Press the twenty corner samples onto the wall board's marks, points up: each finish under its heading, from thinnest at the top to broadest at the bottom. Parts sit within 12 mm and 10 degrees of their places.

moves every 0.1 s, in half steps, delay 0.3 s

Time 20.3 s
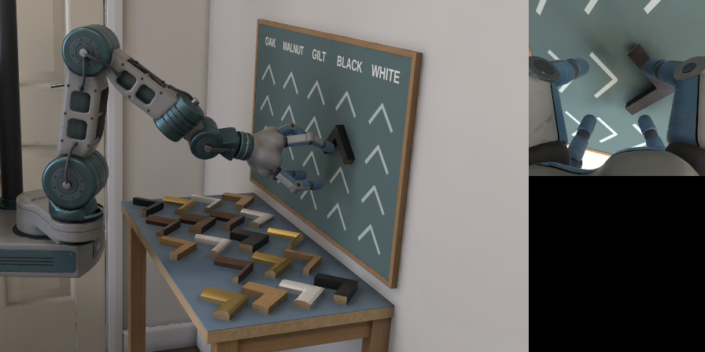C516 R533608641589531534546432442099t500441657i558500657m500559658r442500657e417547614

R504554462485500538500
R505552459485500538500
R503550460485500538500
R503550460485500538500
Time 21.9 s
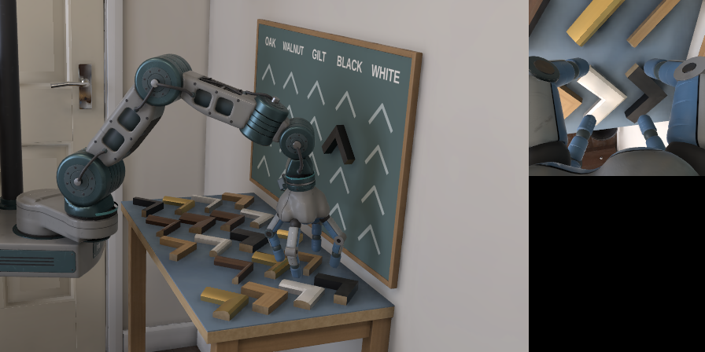C516 R529650605507600506592495461099t500441657i558500657m500559658r442500657e457562613

hold
hold
R501500502
hold
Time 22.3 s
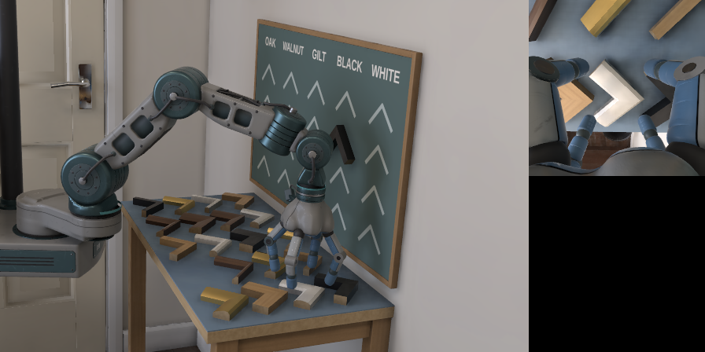C516 R528653602497600502592503461099t500441657i558500657m500559658r442500657e463565614

hold
R501500502
hold
hold
hold
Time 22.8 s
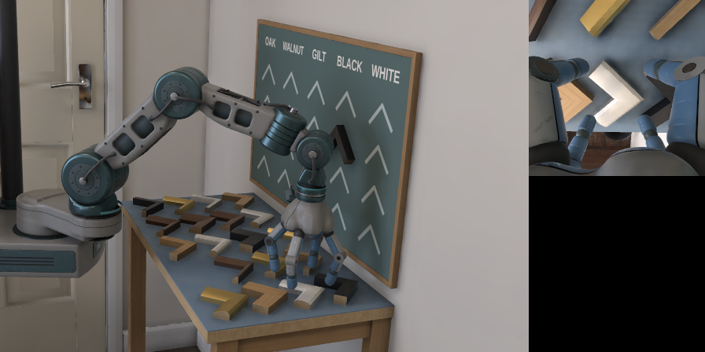C516 R528653602497600501592503461099t500441657i558500657m500559658r442500657e463565614

R499514498
R497528499499500498500
R497534499
R498530501
R500518500
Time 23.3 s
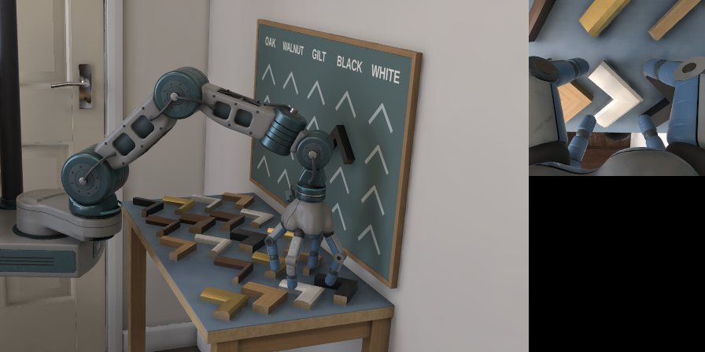C516 R528654602497600501592503461099t500441657i558500657m500559658r442500657e463566614

R500508500
hold
hold
hold
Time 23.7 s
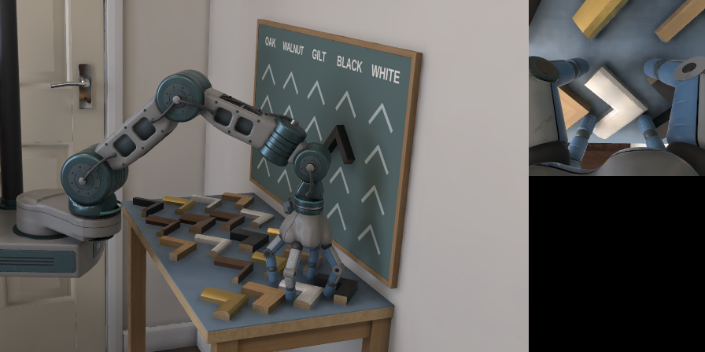C516 R528660602498600501592502461099t500441657i558500657m500559658r442500657e464567614

Rt500512500i488500500m500488500r512500500
R500498500501500502500
Rt500512500i488500500m500488500r512500500
Rt500501500i499500500m500496499r501500500
Rt500504499i495500499m500490498r505500499
Rt500508498i490500498m500483497r510500498
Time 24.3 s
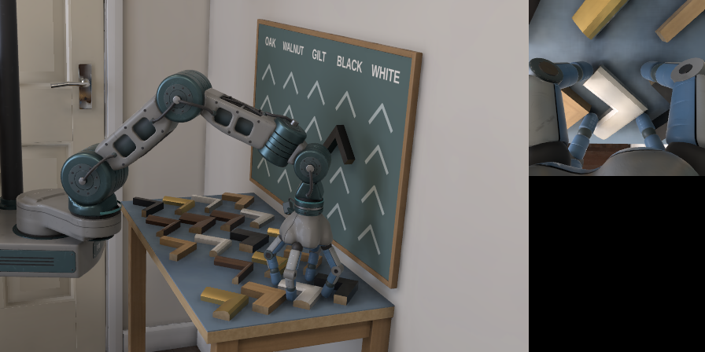C516 R528660602497600501592503461086t500448658i551500657m500553658r449500657e464567613

R500486500t500510498m500484497
R503472501501500497500t500514497i488500497m500480496r512500497
R510458504505500485500t500514498
R516452507510502472500i495500499r505500499e451470479
